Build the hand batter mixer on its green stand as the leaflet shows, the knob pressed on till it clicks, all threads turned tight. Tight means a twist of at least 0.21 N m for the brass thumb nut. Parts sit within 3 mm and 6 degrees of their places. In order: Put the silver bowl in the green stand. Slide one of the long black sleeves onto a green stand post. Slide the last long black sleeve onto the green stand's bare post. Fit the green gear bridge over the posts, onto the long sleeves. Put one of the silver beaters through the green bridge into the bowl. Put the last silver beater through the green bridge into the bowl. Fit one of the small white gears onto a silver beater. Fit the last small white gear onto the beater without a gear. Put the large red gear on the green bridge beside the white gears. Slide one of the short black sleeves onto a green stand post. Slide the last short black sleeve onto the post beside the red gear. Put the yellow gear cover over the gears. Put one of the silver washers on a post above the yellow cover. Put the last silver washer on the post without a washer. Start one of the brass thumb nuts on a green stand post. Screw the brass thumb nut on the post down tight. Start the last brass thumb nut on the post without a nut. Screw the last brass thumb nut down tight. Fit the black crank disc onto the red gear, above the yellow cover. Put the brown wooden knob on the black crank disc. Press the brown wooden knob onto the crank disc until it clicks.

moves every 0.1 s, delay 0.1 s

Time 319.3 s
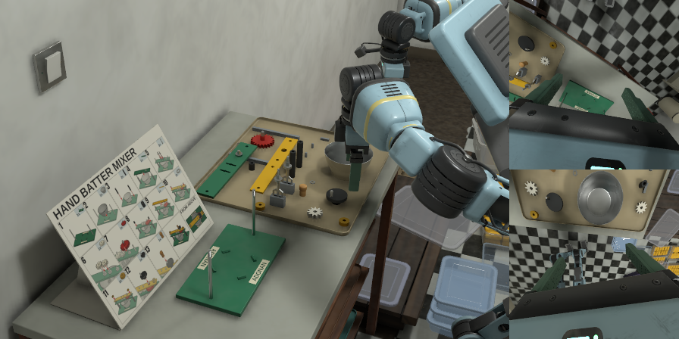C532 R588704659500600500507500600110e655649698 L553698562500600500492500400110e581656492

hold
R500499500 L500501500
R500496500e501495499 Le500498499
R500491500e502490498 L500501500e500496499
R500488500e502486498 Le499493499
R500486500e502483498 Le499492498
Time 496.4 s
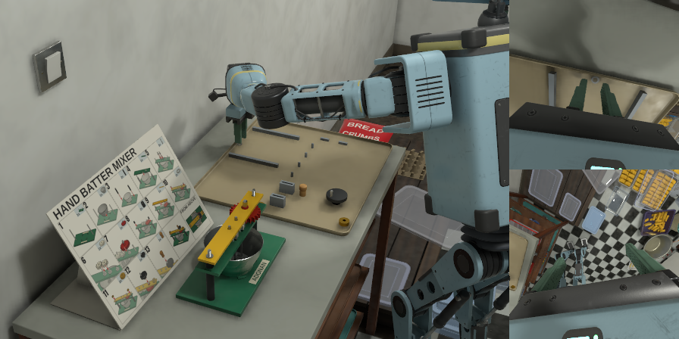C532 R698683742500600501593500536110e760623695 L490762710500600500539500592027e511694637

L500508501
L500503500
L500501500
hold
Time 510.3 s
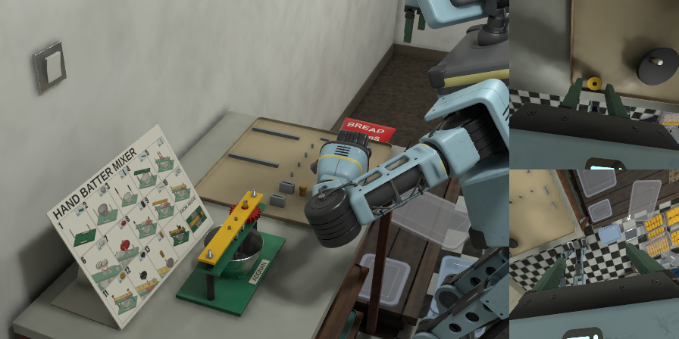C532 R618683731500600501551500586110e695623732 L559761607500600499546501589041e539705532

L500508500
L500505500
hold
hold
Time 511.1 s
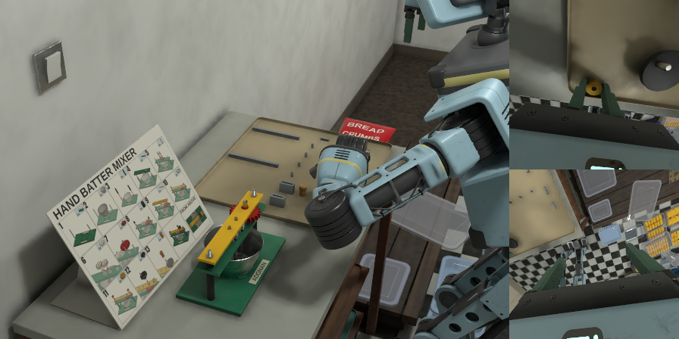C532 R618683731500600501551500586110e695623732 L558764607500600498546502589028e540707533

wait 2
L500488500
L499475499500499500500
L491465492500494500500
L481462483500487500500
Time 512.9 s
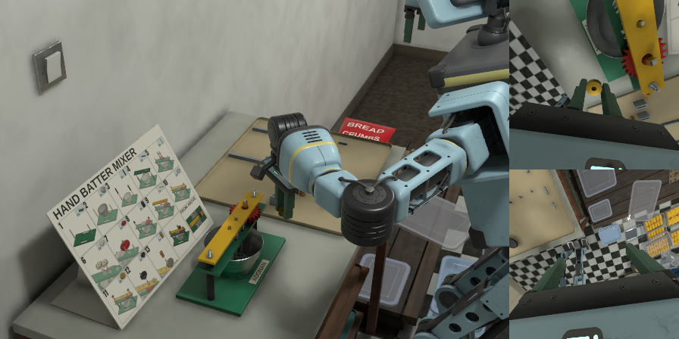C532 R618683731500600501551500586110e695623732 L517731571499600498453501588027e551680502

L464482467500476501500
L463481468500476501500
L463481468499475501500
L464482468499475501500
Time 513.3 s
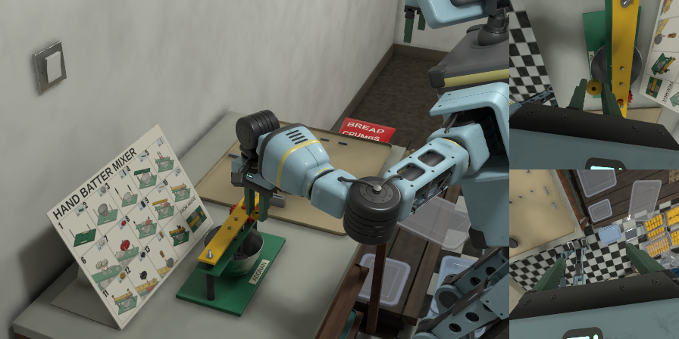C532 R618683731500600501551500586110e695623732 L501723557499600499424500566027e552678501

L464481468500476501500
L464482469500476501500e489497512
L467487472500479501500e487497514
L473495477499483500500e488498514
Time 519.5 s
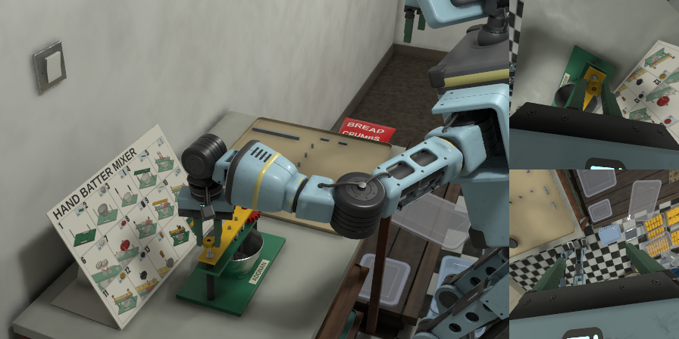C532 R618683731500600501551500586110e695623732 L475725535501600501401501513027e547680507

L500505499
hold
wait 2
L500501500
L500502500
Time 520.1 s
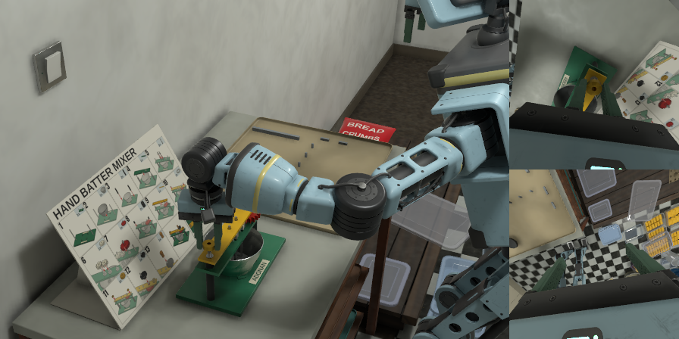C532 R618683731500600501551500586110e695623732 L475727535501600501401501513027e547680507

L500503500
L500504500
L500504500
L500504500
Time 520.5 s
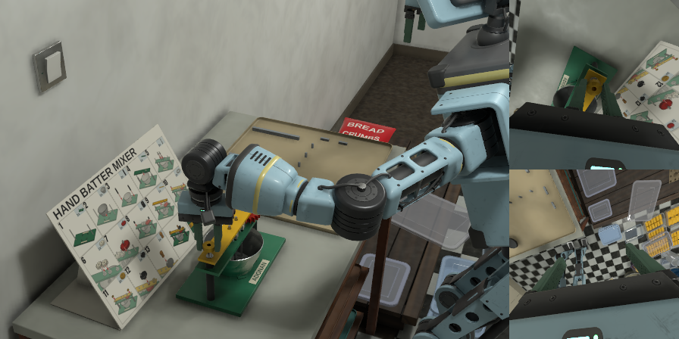C532 R618683731500600501551500586110e695623732 L475728535501600501401501512027e547680507

L500504500
L500505500
L500505500
L500504500
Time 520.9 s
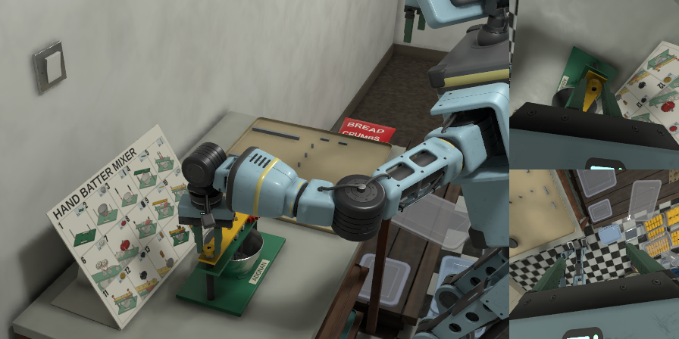C532 R618683731500600501551500586110e695623732 L475730535501600500401501513027e547681507

L500500500
hold
hold
hold
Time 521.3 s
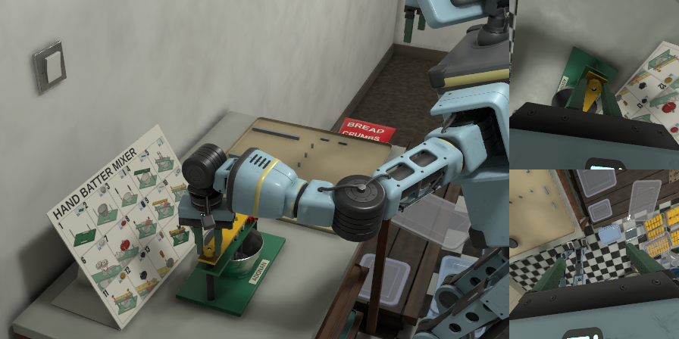C532 R618683731500600501551500586110e695623732 L475730535501600501401501513027e547681507

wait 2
L500500500500500500504
hold
L500501500500502500500
L500501500500512500500
L500501500500524500500
L500501500500537500500
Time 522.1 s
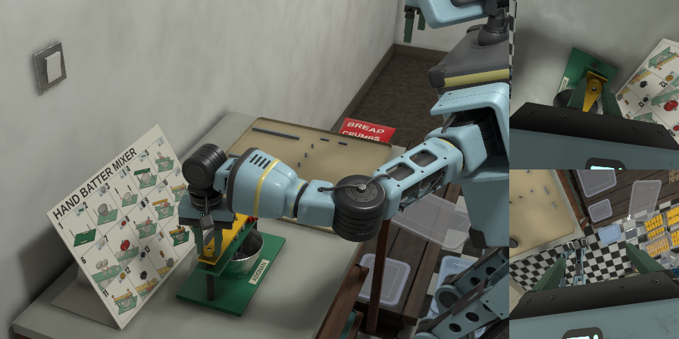C532 R618683731500600501551500586110e695623732 L475730535501600501401501516027e547681507

L500501500500546500500
L500501500501551500500
L500500500501552500500
L500500500501552501500
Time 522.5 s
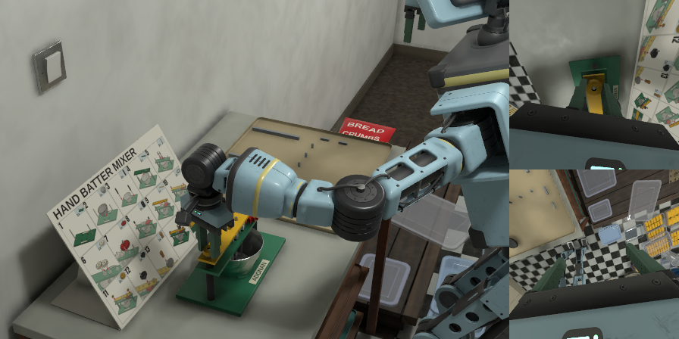C532 R618683731500600501551500586110e695623732 L475730535501600500426501567027e547681507

L500500500501552501500
L500500500501551500500
L500500500501551500500
L500500500501552500500
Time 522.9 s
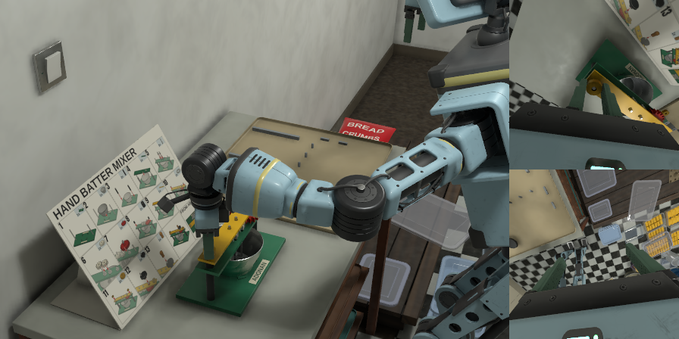C532 R618683731500600501551500586110e695623732 L475730535501600500494500600027e547681507

L500500500501552501500
L500500500501551500500
L500500499501551500500
L500500499501552500500
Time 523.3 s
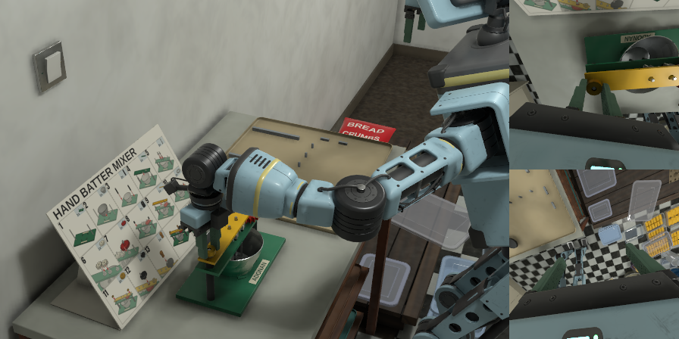C532 R618683731500600501551500586110e695623732 L475730535501600500572500570027e547681507

L500500499501552500500e500496499
L500500499501552500500
L500500499501552500500
L500500499501552500500
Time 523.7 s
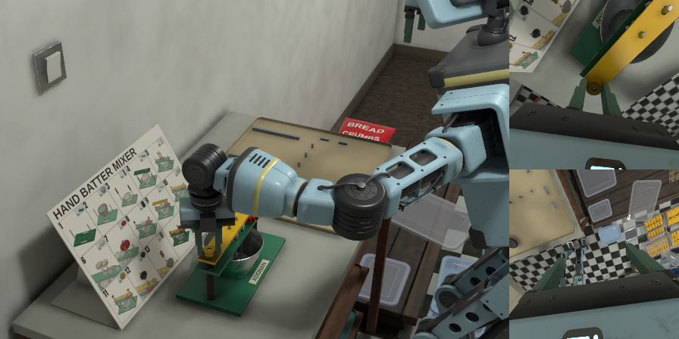C532 R618683731500600501551500586110e695623732 L475730535501600500600499500027e547680507

L500500499500551501500
L500500499500551501500
L499500499501551501500
L499500499501552500500
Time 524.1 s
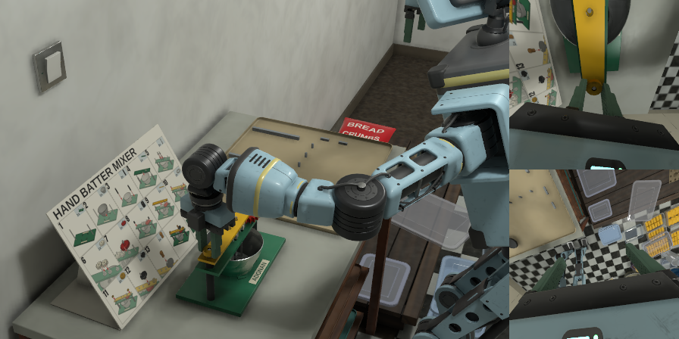C532 R618683731500600501551500586110e695623732 L475730535501600500578500438027e547680507

L499500500500550501500
L499500500500540501500
L499500500501528500500
L500500500500515500500
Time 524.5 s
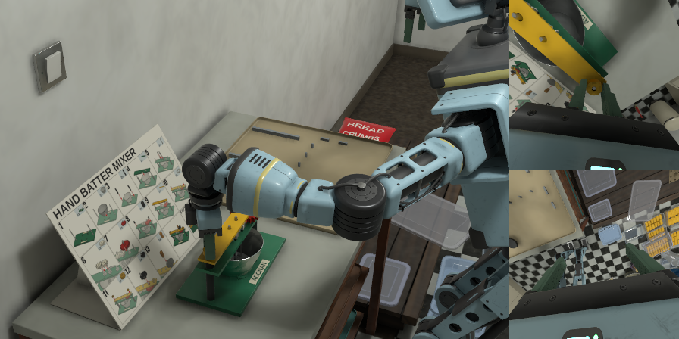C532 R618683731500600501551500586110e695623732 L475731535501600500511500401027e547680507

hold
hold
L499500500500500500510
L499500500500500500507
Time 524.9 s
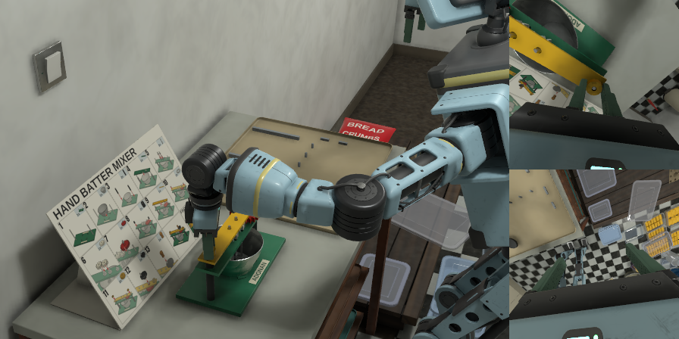C532 R618683731500600501551500586110e695623732 L475731535501600500498500400027e547680507

L500500500
L500500500500493500500
L500500500500482500500
L500500500500469500500
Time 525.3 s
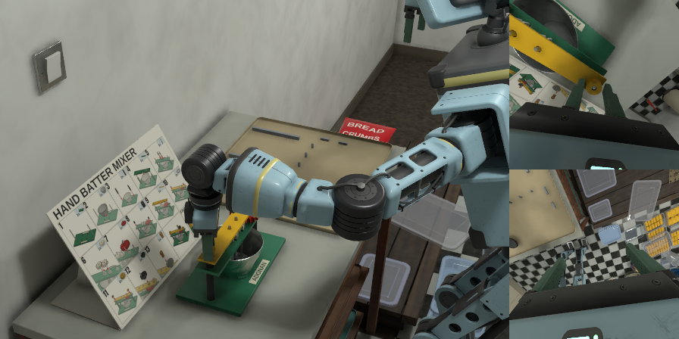C532 R618683731500600501551500586110e695623732 L475730535501600500501500400034e547680507

L500500500499457500500
L500500500499450500500e499496500
L500500500500448500500
L500499500500447500500
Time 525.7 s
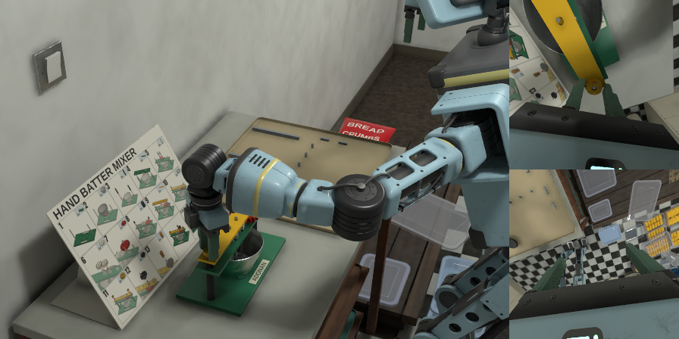C532 R618683731500600501551500586110e695623732 L475731535501600500556499417034e547680507

L501500500500447499500
L500500500499447499500
L500500500499447500500
L500501500499447500500
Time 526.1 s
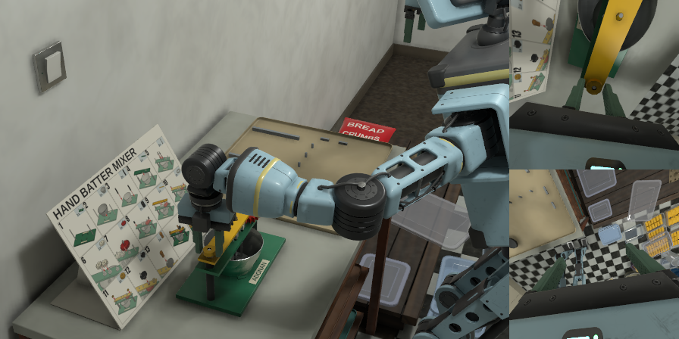C532 R618683731500600501551500586110e695623732 L475730534501600500598499482034e547680507

L500500500500447500500
L500500500500447500500
L500500500499447500500
L500500500499448499500
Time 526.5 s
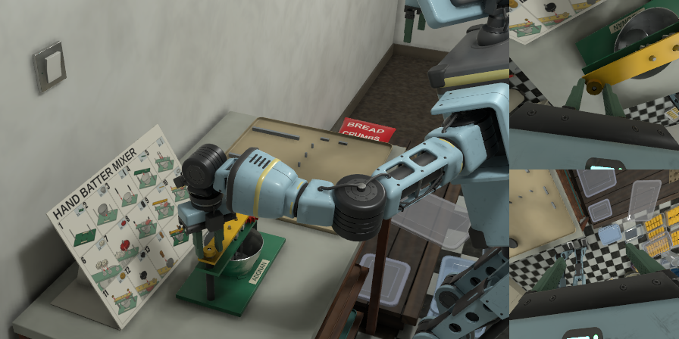C532 R618683731500600501551500586110e695623732 L475730535501600501588499548034e547680507

L500500500500448499500
L500500500500447500500
L500500500499447500500
L500500500499447500500
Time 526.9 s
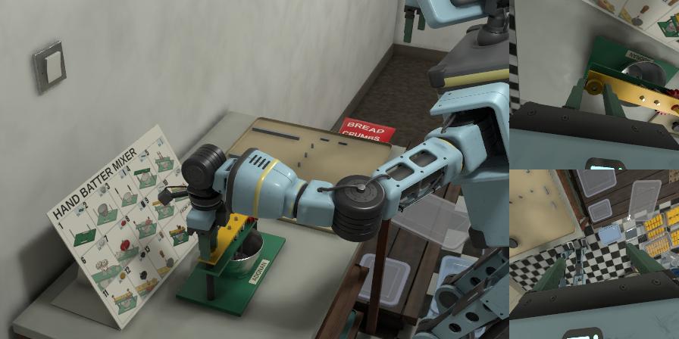C532 R618683731500600501551500586110e695623732 L475730535501600501518499598034e547681507

L500500500499447499500
L500500500500447499500e500497500
L500500500500447500500
L500499500499448500500
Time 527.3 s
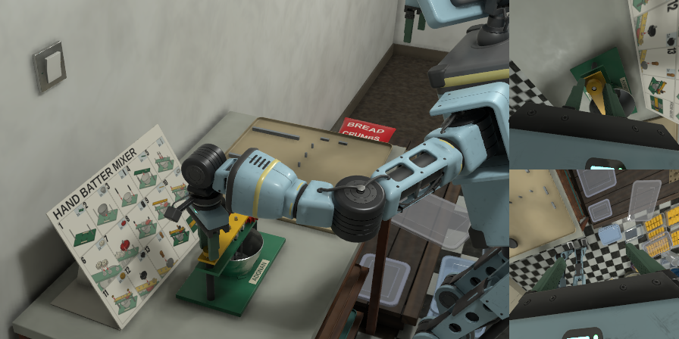C532 R618683731500600501551500586110e695623732 L475731535501600500443500582034e547681507

L500500500499448499500
L500500500499447499500
L500501500499447500500
L500500500500454500500
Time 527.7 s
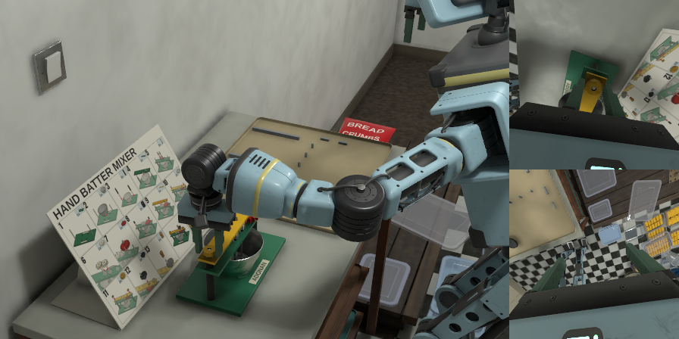C532 R618683731500600501551500586110e695623732 L475730534501600500402501518034e547681507

L500500500500465500500
L500500500500478500500
hold
L500501500500498500500
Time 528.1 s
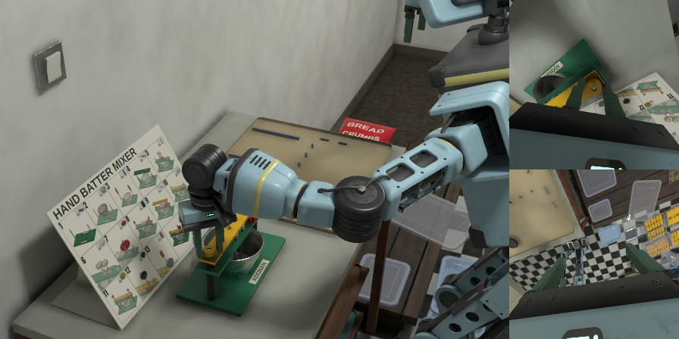C532 R618683731500600501551500586110e695623732 L475731535501600500406501465034e547682507

L500501500500500500488
hold
hold
hold
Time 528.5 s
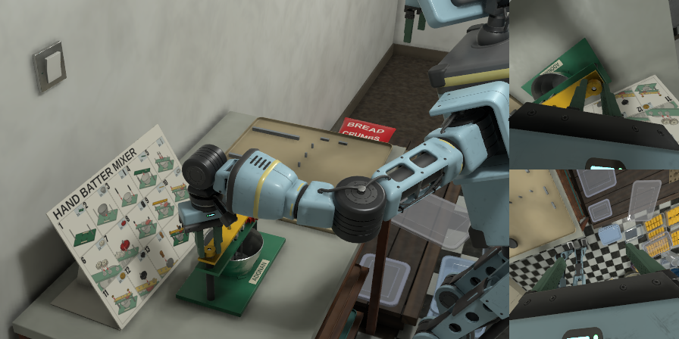C532 R618683731500600501551500586110e695623732 L475731535501600501407501464026e547682507

hold
L500500500500507500500
L500500500500518500500
L500500500500531500500
L500500500500543500500
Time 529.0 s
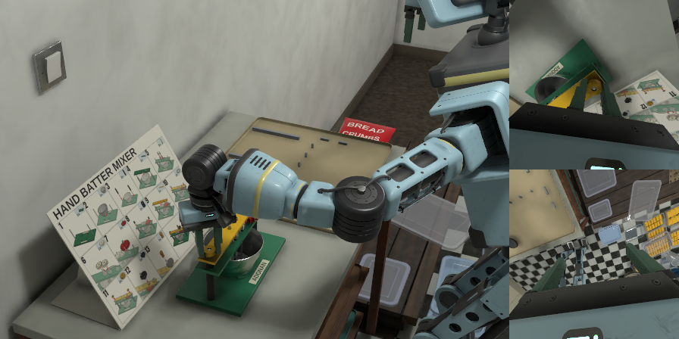C532 R618683731500600501551500586110e695623732 L475731535501600500403501476026e547682507

L500500500501550500500
L500500500501553500500
L500500500501553501500
L500500500501553501500
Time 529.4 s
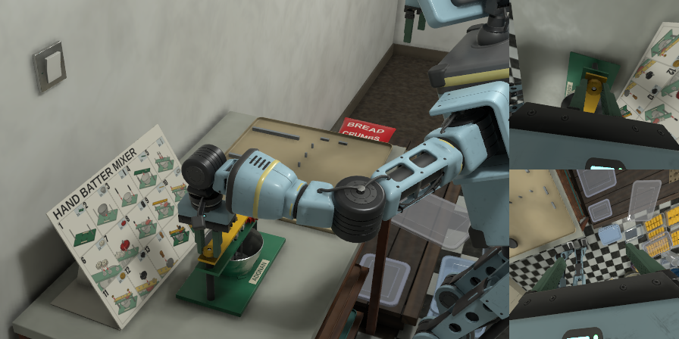C532 R618683731500600501551500586110e695623732 L475731535501600500410501544026e547682507

L500500500501553501500
L500500500500553500500e501496499
L500499500501553500500
L500499500501553500500
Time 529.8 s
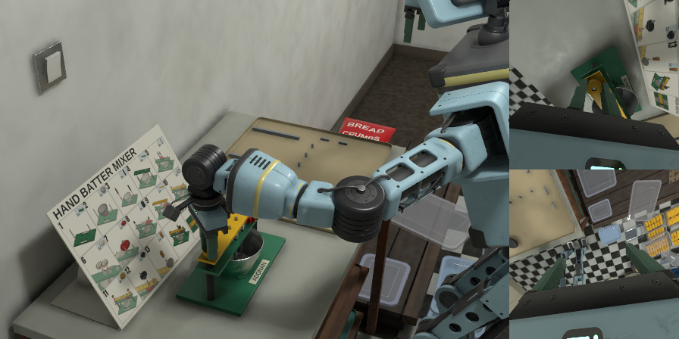C532 R618683731500600501551500586110e695623732 L475731535501600500458500591026e547681507

L500499500501553501500
L500499500501552501500
L500499500501552500500
L500499500501553500500
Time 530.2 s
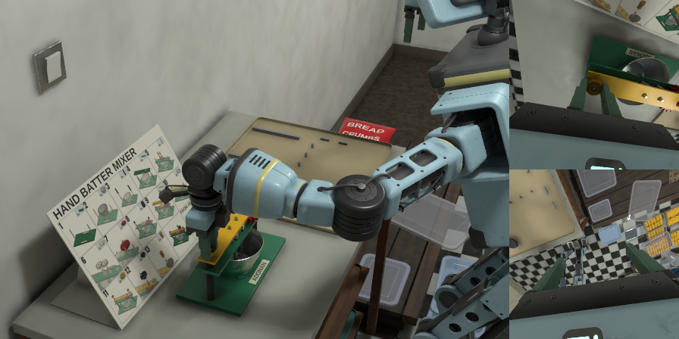C532 R618683731500600501551500586110e695623732 L475731535501600500544499590026e547681507

L500499500501553501500
L500499500501553501500
L500499500500553500500
L500499500500553500500
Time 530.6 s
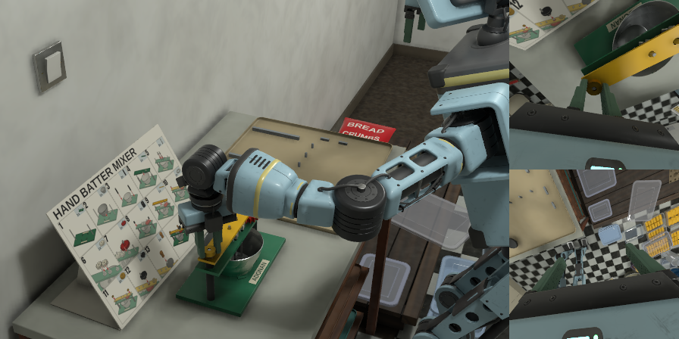C532 R618683731500600501551500586110e695623732 L475731535501600500591499542026e547681507

L500499500501553500500
L500499500501553500500
L500499500501552501500
L500499500501553501500
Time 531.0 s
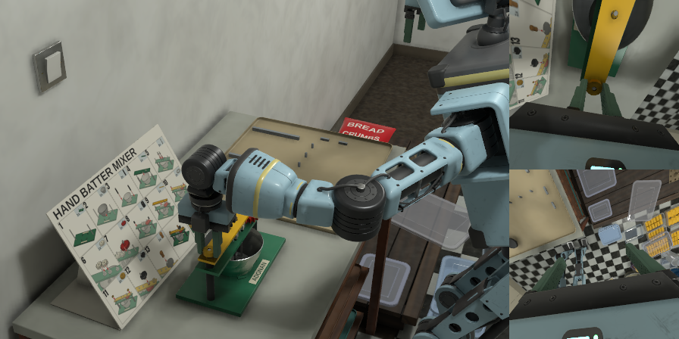C532 R618683731500600501551500586110e695623732 L475731535501600500590499456026e547681507

L500499500501553500500e500496500
L500499500500553500500
L500499500500546500500
L500499500501535500500
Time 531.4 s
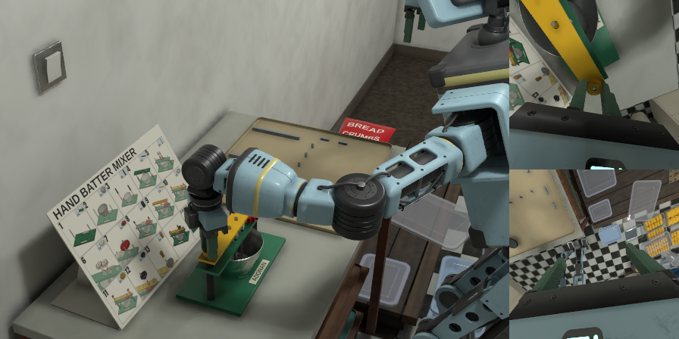C532 R618683731500600501551500586110e695622732 L475731535501600500532500405026e547680507

L500499500501522500500
hold
hold
L500499500500500501500
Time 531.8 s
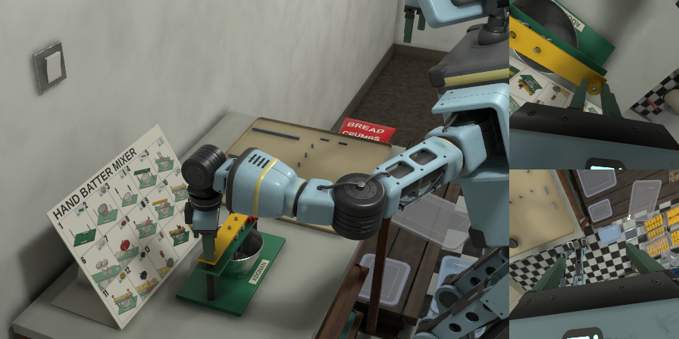C532 R618683731500600501551500586110e695623732 L475731535501600500498500400026e547680507

hold
L500499500500500500510
L500499500500500500508
hold
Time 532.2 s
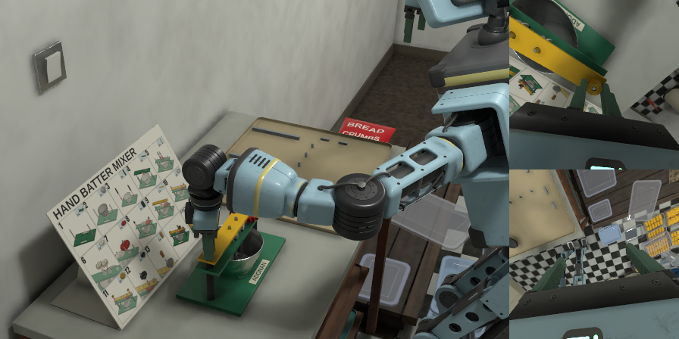C532 R618683731500600501551500586110e695622732 L475731535501600500497500400026e547680507

hold
L500501500500497500500
L500501500500488500500
L500500500500476499500
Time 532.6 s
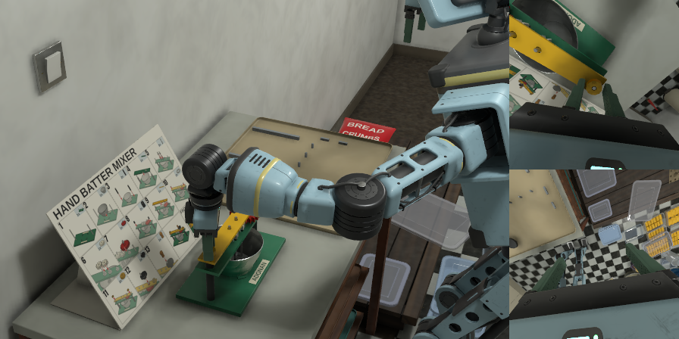C532 R618683731500600501551500586110e695622732 L475731535501600500499500400034e547680507

L500500500500463499500
L500500500499453500500
L500500500499448500500
L500500500499447500500
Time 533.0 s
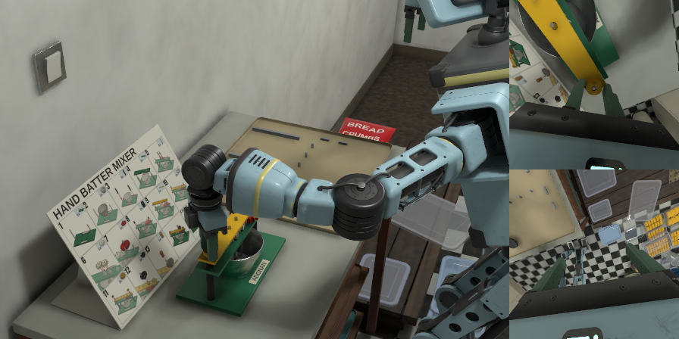C532 R618683731500600501551500586110e695623732 L475731535501600500548500412034e547680507

L500500500500447499500
L500500500500447499500
L500500500499447500500
L500500500499448500500
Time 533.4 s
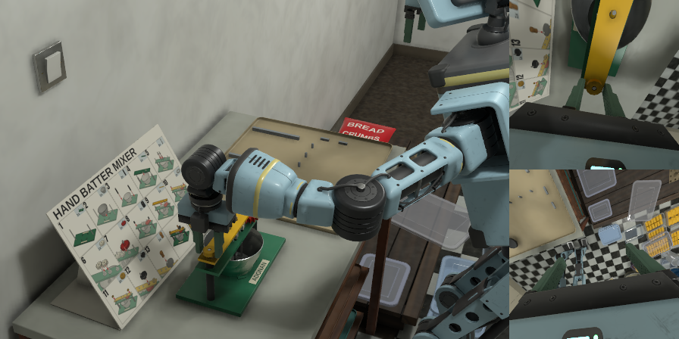C532 R618683731500600501551500586110e695623732 L475731535501600501596499473034e547681507

L500500500499447500500e500497499
L500500500499447500500
L500499500500447500500
L500499500500447500500
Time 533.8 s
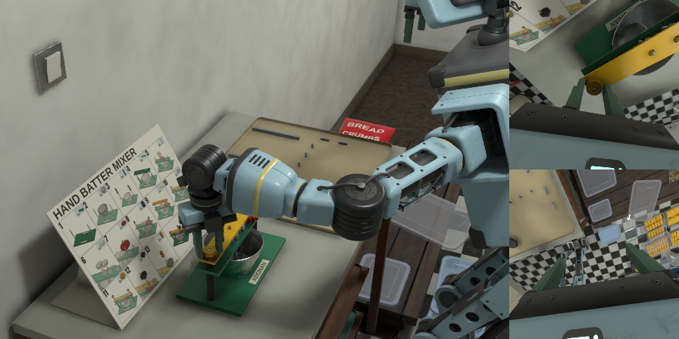C532 R618683731500600501551500586110e695623732 L475731535501600500588499548034e547680507

L500500499500447499500
L500500500499448499500
L500501500499448500500
L500501500499448500500
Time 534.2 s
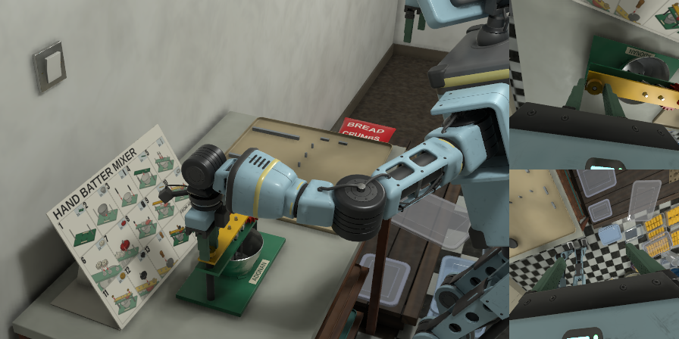C532 R618683731500600501551500586110e695623732 L475731534501600500528499596034e547681507

L500500500500447500500
L500499500500447500500
L500500500499447499500
L500500500499447499500
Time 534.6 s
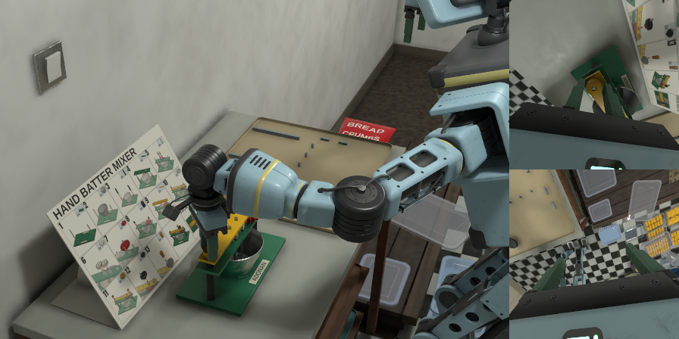C532 R618683731500600501551500586110e695623732 L475731535500600501452500588034e547681507

L500500501499447500500
L500500500500447500500e500497499
L500500500500448500500
L500500499500447499500
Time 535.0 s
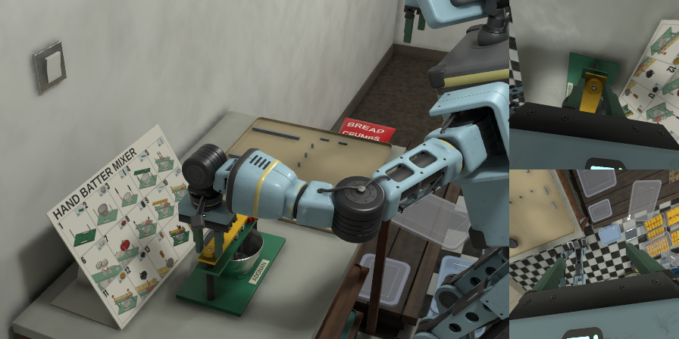C532 R618683731500600501551500586110e695623732 L475731535501600500404501528034e547681507

L500500500499447499500
L500500500499450499500
L500500501500459500500
L500500500500471500500
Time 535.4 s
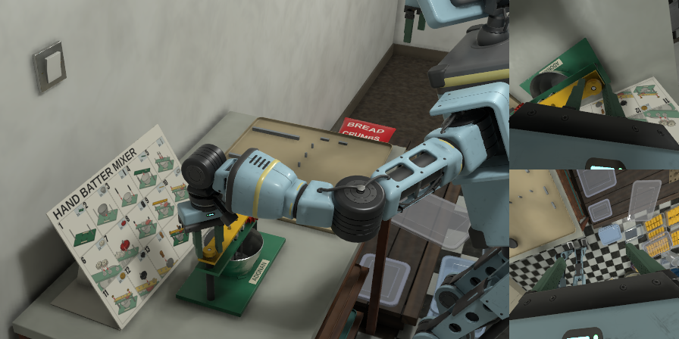C532 R618683731500600501551500586110e695623732 L475731535501600500408501461034e547682507

L500500500500485500500
L500501500
hold
hold
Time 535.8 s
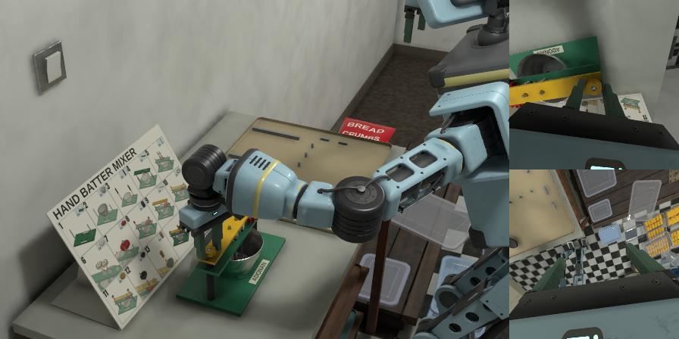C532 R618683731500600501551500586110e695623732 L475731535501600501428501431034e547682507

L500500500500500500489
hold
hold
hold
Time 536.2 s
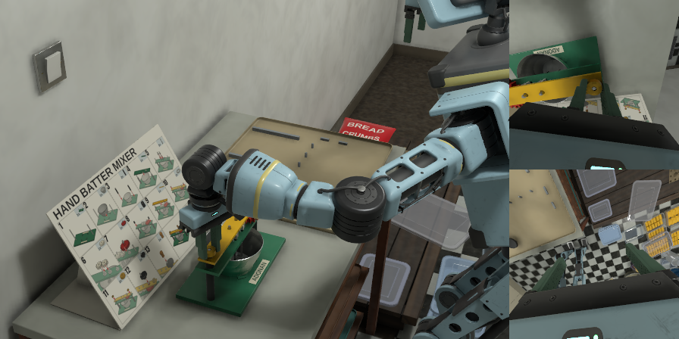C532 R618683731500600501551500586110e695623732 L475731535501600501428501431026e547682507

L500500500500503500500
L500500500500512500496
L500500500500524500500
L500500500500538500500
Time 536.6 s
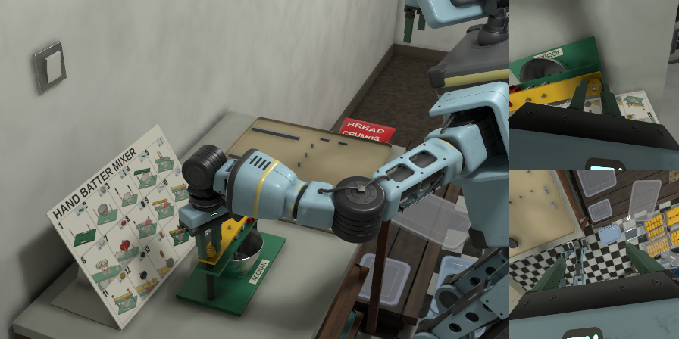C532 R618683731500600501551500586110e695623732 L475731535501600500420501440026e547682507

L500500500500548500500
L500500500501552501500
L500500500501552501500
L500500500501552500500
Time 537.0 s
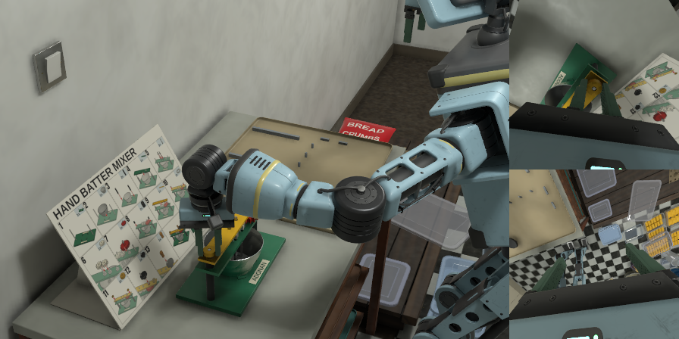C532 R618683731500600501551500586110e695623732 L475731535501600500400501497026e547682507

L500500500500553500500
L500500500501553501500
L500500500501553500500e501496499
L500500500501553500500
